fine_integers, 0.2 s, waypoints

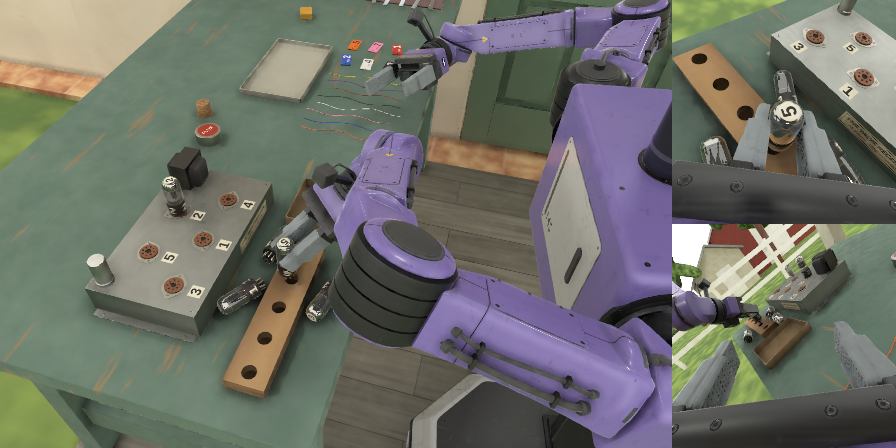R 376 -417 124, 61 79 -7, 71 -58 -41, 94. L 499 -12 80, 69 44 -58, 54 -84 0, 29. Camera 351 507 697, 10 -69 -72, -99 -14 0
37601,-41728,12355,-17732,-4502,-13379,9400,49905,-1217,7955,-24759,-7242,-12824,2854

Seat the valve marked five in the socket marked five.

37599,-41673,12403,-17734,-4507,-13380,9400,53983,-1071,10749,-25496,-5910,-13207,1899
